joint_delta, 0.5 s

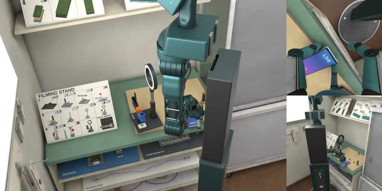R joints 87 -7 90 -25 -50 -140, 59 -314 26, 0 0 -100, 46 89 0, 84, tips 0 -51 153, 43 25 152, -44 25 153. Torso joints 830. Base. Camera -242 1002 1375, 33 -70 -64, -93 -37 -7

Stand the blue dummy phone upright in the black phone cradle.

R494499492484501528501t500500500i500500500m501500500 B500500500
